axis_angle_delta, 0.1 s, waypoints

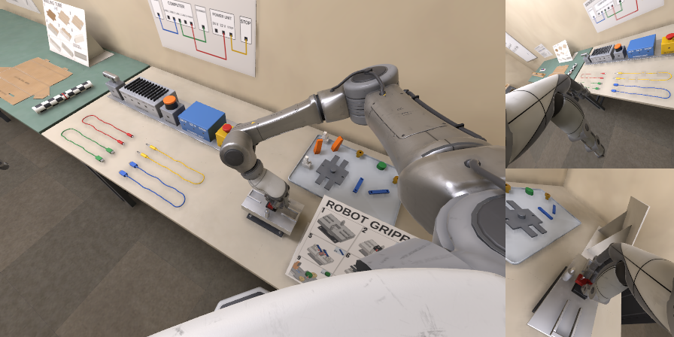R 413 -185 106, -2 -3 -100, -72 -69 4, 12, tips 17 38 133, 24 66 135, 7 65 134, -11 47 60. L 473 399 372, 0 0 -100, -100 0 0, 104, tips 9 10 133, 25 -112 135, 6 -113 135, -11 -113 131. Base. Camera 125 -21 727, 56 -18 -81, -30 -95 0

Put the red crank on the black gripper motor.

right position: 0.0 0.0 -1.0; rotation: -0.78 -0.14 0.60 0.2; gripper: 0.0; thumb: -0.5 3.5 -1.7; index: -0.1 -1.9 -0.7; middle: -0.1 -1.8 -0.9; ring: 0.0 0.0 0.0
left position: 0.0 0.1 0.0; rotation: 0.18 -0.92 0.35 0.1
base: 0.0 0.0 0.0
